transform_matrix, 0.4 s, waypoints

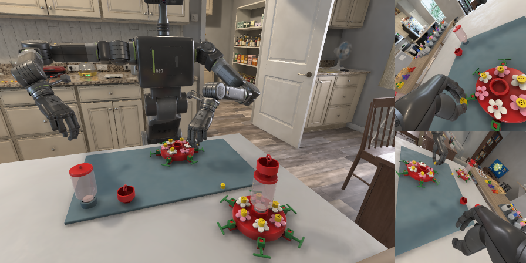R 408 -409 164, -1 1 -100, 71 70 0, 24, tips 15 27 125, 23 66 125, 6 67 125, -10 40 66, -22 39 60. L 456 34 91, 0 0 -100, -66 75 0, 7, tips 14 -35 124, 24 -58 126, 6 -56 125, -10 -42 58, -22 -41 53. Base. Camera 1160 -195 462, -87 29 -39, 31 95 2
right matrix: -0.702 0.712 -0.006 0.408 0.712 0.702 0.006 -0.409 0.009 -0.001 -1.000 0.164; gripper: 0.024; thumb: 0.015 0.027 0.125; index: 0.023 0.066 0.125; middle: 0.006 0.067 0.125; ring: -0.010 0.040 0.066; little: -0.022 0.039 0.060
left matrix: -0.755 -0.656 0.000 0.456 -0.656 0.755 0.003 0.034 -0.002 0.002 -1.000 0.091; gripper: 0.007; thumb: 0.014 -0.035 0.124; index: 0.024 -0.058 0.126; middle: 0.006 -0.056 0.125; ring: -0.010 -0.042 0.058; little: -0.022 -0.041 0.053
base: 0.000 0.000 0.000

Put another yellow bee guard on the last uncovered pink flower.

right matrix: -0.702 0.712 -0.007 0.408 0.712 0.702 0.006 -0.409 0.009 -0.001 -1.000 0.164; gripper: 0.025; index: 0.024 0.067 0.126; middle: 0.006 0.066 0.125; little: -0.021 0.039 0.059
left matrix: -0.756 -0.655 -0.004 0.423 -0.655 0.756 0.002 -0.004 0.002 0.004 -1.000 0.088; gripper: 0.000; thumb: 0.016 -0.041 0.123; index: 0.023 -0.053 0.125; middle: 0.006 -0.054 0.124; little: -0.021 -0.041 0.052
